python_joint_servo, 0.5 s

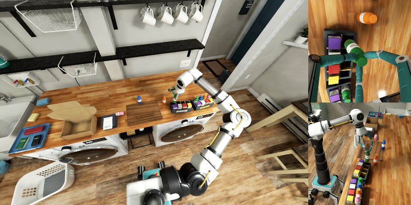R joints 123 55 -106 87 -87 87 -124, 619 -322 1223, 34 -8 -94, 83 -43 34, 18, tips 0 -14 197, 14 8 198, -15 8 198. Torso joints 418. Camera 58 -23 1934, 59 -10 -80, -18 -98 0
arm.servo_j([2.153, 0.966, -1.856, 1.520, -1.514, 1.516, -2.158])
arm.gripper.move(0.018)
arm.move_thumb(0.000, -0.014, 0.197)
arm.move_index(0.014, 0.008, 0.198)
arm.move_middle(-0.015, 0.008, 0.198)
torso.move(0.418)

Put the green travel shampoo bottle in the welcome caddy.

arm.servo_j([2.092, 1.001, -1.892, 1.612, -1.584, 1.419, -2.097])
arm.gripper.move(0.004)
arm.move_thumb(0.000, -0.003, 0.194)
arm.move_index(-0.006, 0.000, 0.190)
arm.move_middle(0.007, 0.000, 0.190)
torso.move(0.419)
